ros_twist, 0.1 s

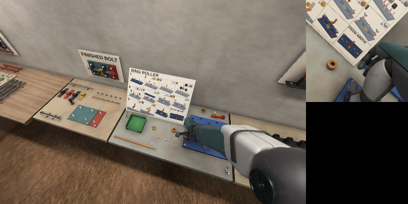R 287 514 89, -8 7 -99, 55 83 2, 19, tips 16 23 106, 17 70 107, 6 44 74. Base. Head 66 49. Camera -29 243 774, 27 60 -75, 91 -41 0

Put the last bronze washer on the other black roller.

twist: {linear: {x: -0.149, y: 0.158, z: -0.045}, angular: {x: 0.02, y: -0.04, z: 0.32}}
gripper: {position: 0.021}
thumb: {thumb_x: 0.000, thumb_y: 0.000, thumb_z: 0.000}
index: {index_x: 0.000, index_y: 0.000, index_z: 0.000}
middle: {middle_x: 0.000, middle_y: 0.000, middle_z: 0.000}
cmd_vel: {linear: {x: 0.000, y: 0.000}, angular: {z: 0.00}}
head: {pan: 0.00, tilt: 0.00}
